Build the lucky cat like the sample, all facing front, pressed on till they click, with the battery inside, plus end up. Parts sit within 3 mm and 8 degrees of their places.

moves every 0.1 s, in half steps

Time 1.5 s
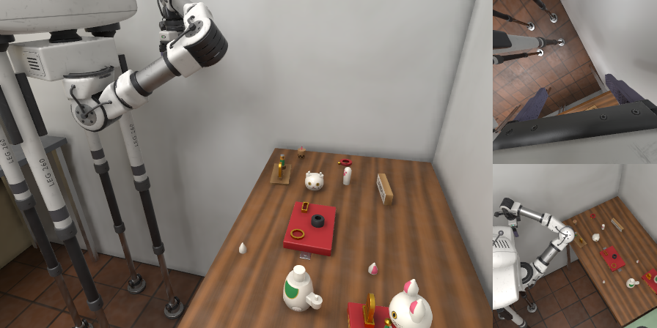C528 R441556533499600500558501581110e474524454

hold
B503499504
B511496516
B522492532
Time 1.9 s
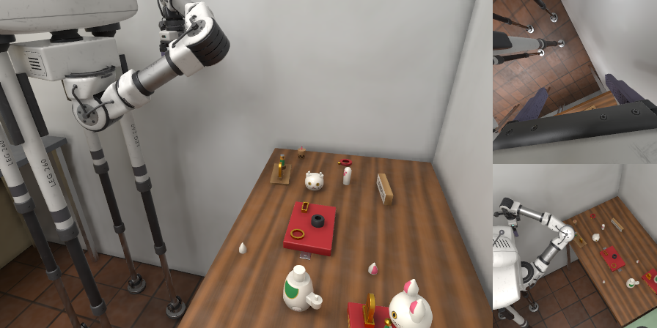C528 R441556533500600499556501583110e476524455

B533488548
B541485560
B547484568
B550484571
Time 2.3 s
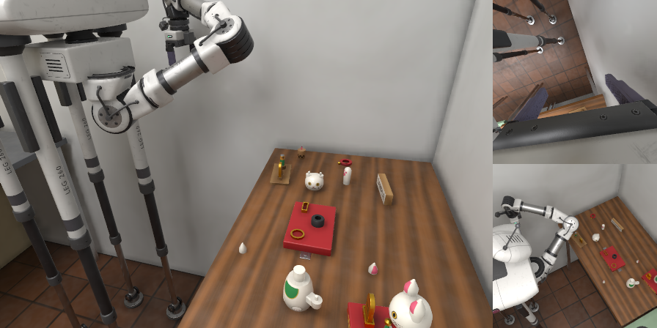C528 R445556535500600499541501591110e491524462

B549484570
B545485565
B538487556
B529490543
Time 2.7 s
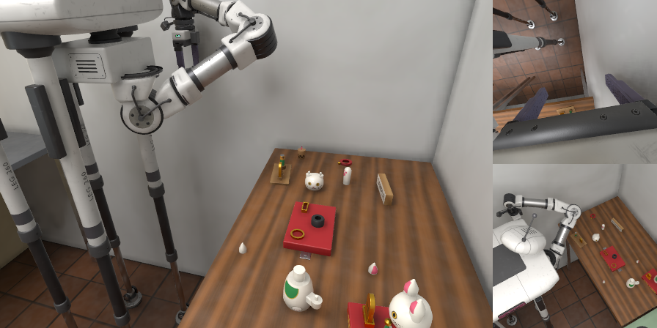C528 R448556537500600499524501597110e507524475

B518493528
hold
hold
hold
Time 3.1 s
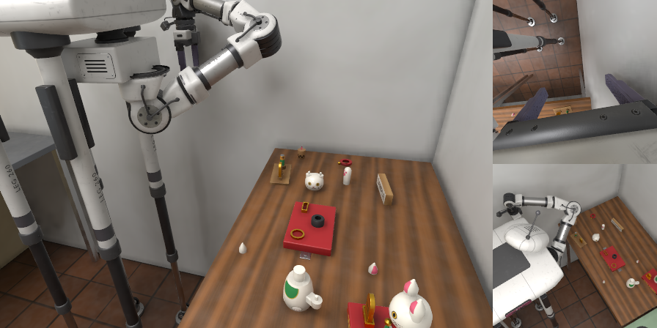C528 R448556537500600499521501598110e511524478

hold
hold
hold
hold
R503502499
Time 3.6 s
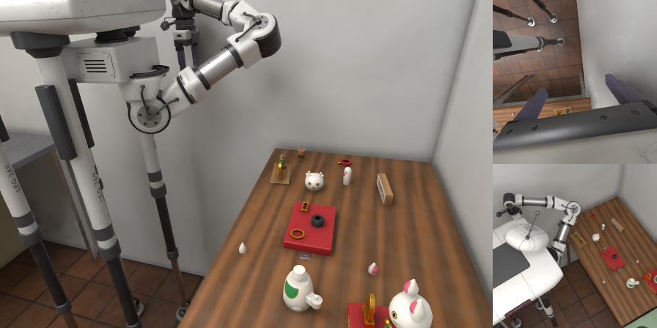C528 R448556537500600499521501598110e510524478

R510506494
R526518484
R544530471500500500460
R570546455500500500460
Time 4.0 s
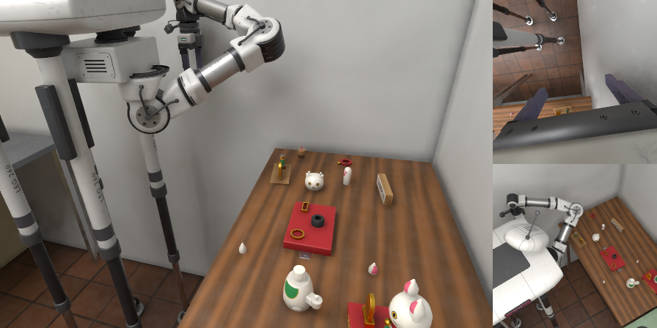C528 R453559534500600499521501598110e514527473

R590560443500500500460e535542388
R605570435e524536360
R610572430e509532350
R612574429500500500460e493530351
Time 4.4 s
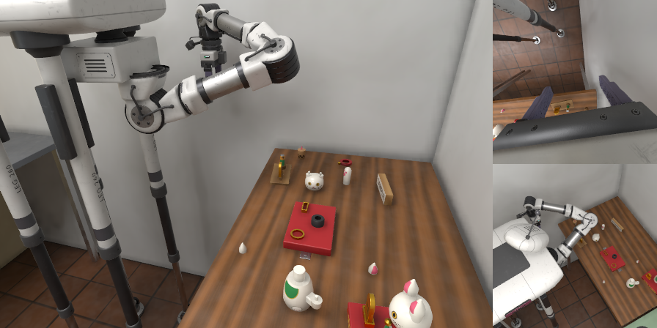C528 R473573522499600500521500598081e519536447

R612574429499500497460e484534359
R611572428499500497471e477538374
R611572428e468534383
R612574429e466540395
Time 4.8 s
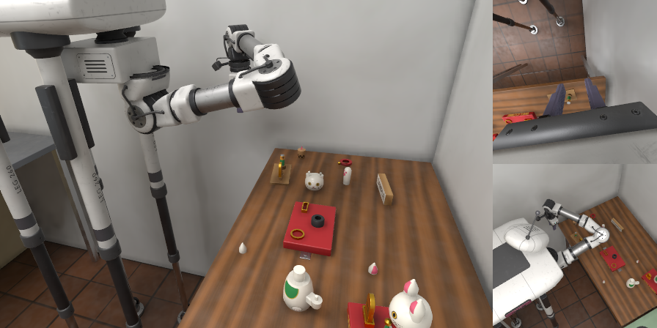C528 R496588507500600500521500598038e514544420

R612574429e467550411
R608572434e471558429
R600566436
R583554448
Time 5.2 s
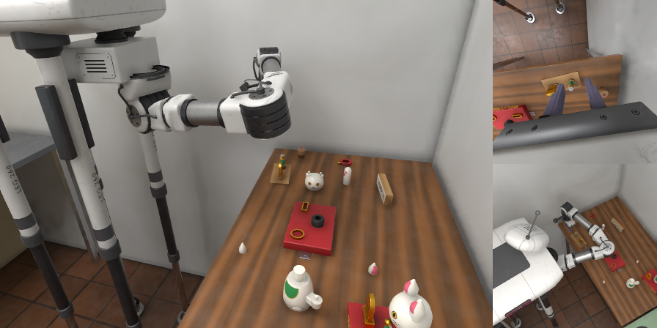C528 R517602493499600500521500598038e508555404

R562538462
R538522479
R518510491
hold
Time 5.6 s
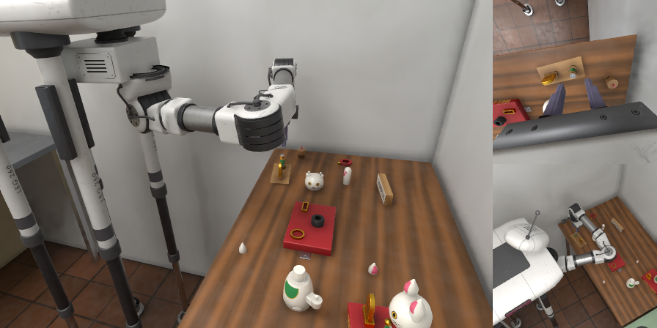C528 R526608488500600500521500598038e506558400

hold
R500500500
R500500500
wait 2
R498502499
R495506497
R493518496
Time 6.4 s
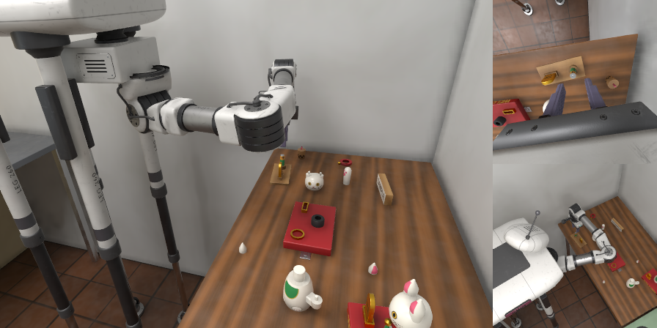C528 R526609487500600500521500598038e505559400

R491532495
R495550497
R498558499
R500554500
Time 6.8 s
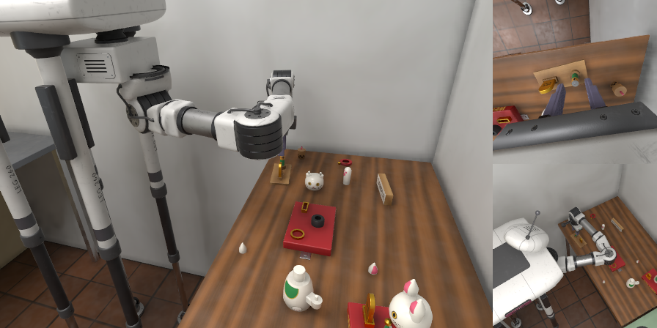C528 R525616487500600500521500598038e505563399

R500542500
R500526500
R500514500500500500462
hold
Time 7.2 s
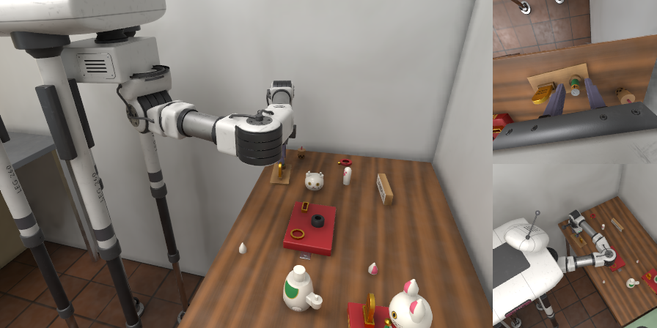C528 R525624487500600500521500598038e505566399

hold
hold
hold
hold
